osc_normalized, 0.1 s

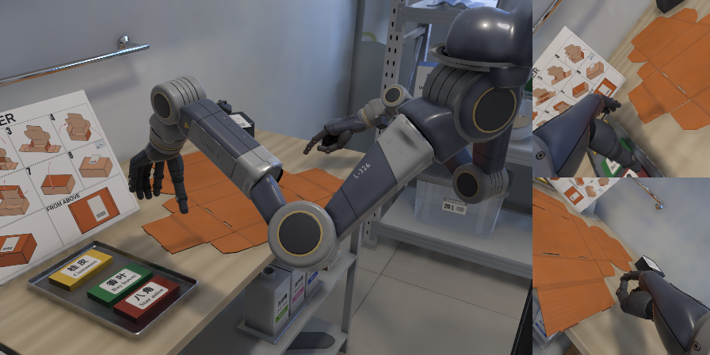R 482 -275 803, 25 8 -97, 92 30 26, 0, tips 33 78 94, 29 110 122, 5 40 64, -10 38 59, -22 37 55. L 573 288 899, -12 5 -99, -92 36 13, 96, tips 15 12 123, 21 -106 124, 4 -106 125, -13 -107 122, -28 -104 102. Base. Camera -22 970 1372, 44 -79 -43, -87 -50 2

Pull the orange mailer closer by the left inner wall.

[0.005, -0.001, -0.010, 0.000, 0.000, 0.000, 1.00, 0.000, 0.000, 0.000, 0.000, 0.000, 0.000, 0.000, 0.000, 0.000, 0.000, 0.000, 0.000, 0.000, 0.000, 0.000, 0.090, -0.100, -0.040, 0.001, 0.006, -0.025, -1.00, 0.000, 0.000, 0.000, 0.000, 0.000, 0.000, 0.000, 0.000, 0.000, 0.000, 0.000, 0.000, 0.000, 0.000, 0.000, 0.000, 0.000, 0.000]
